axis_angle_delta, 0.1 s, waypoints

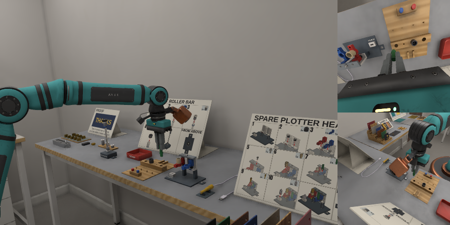R 813 -2 115, 0 0 -100, -29 96 0, 12. Camera 286 -1141 491, 45 88 -18, 88 -46 -8

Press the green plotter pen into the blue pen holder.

position: 1.0 -6.4 4.1; rotation: -0.01 0.17 0.98 0.5; gripper: 0.0
